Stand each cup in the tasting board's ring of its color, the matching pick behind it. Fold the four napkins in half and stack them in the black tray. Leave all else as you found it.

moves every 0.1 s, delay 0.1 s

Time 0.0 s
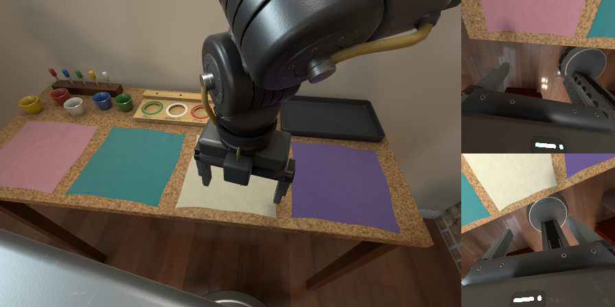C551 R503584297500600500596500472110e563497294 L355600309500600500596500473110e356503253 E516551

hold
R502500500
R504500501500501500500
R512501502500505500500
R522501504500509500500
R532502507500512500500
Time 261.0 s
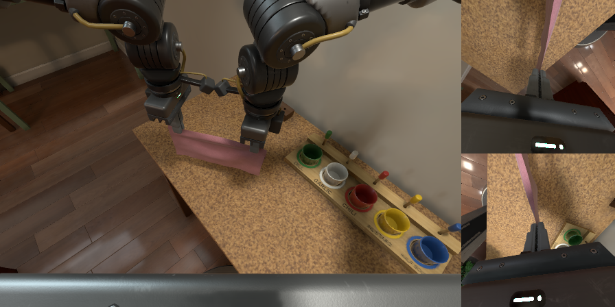C556 R513608324500600500529500596002e569514323 L467608338500600501471501404002e411517323 E500556

R514497489499488500500 L510497470499489500500
R514498489500489500500 L511498470500488500500
R513498490500489500500 L510498470500488500500e511494500
R512498490500490500500 L510498472499490500500
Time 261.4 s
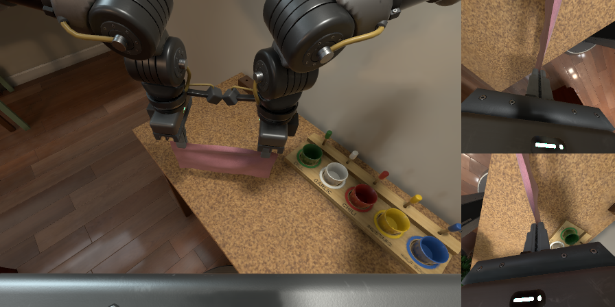C556 R519607319500600500513500599002e575513322 L471607326500600500487500401002e414516323 E500556

R509498493500492500500 L508498480499493500500
R505499495500495499500 L505499488499495500500
hold
L500500498
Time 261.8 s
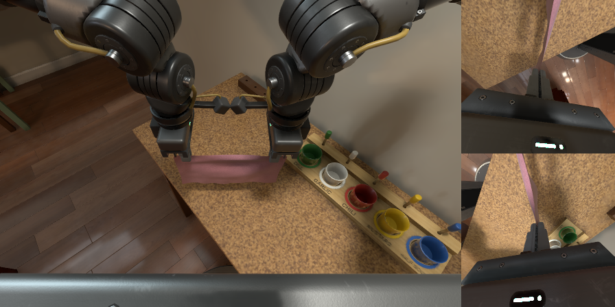C556 R522606316500600500501500600002e578512321 L474606317500600500499500400002e417514323 E500556

L499500500500500500500
hold
hold
hold
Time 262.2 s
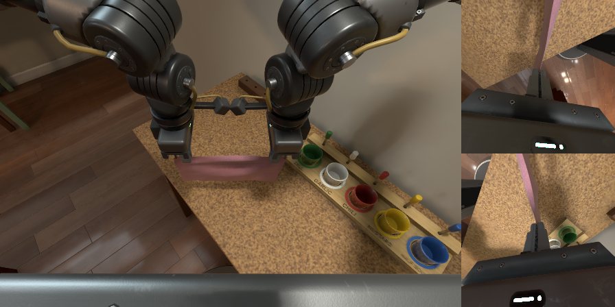C556 R523606316501600500501500600002e578512321 L474606317500600500499500400002e418514323 E500556

hold
hold
hold
hold
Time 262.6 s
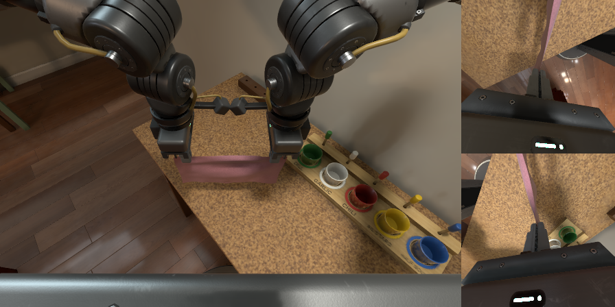C556 R522606316501600500501500600002e578512321 L474606317500600500499500400002e418514323 E500556

hold
hold
hold
hold
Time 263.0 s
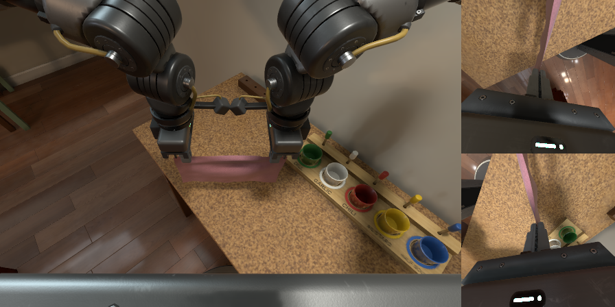C556 R522606316501600500501500600002e578512321 L474606317500600500499500400002e417514323 E500556

hold
hold
hold
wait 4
B493500500
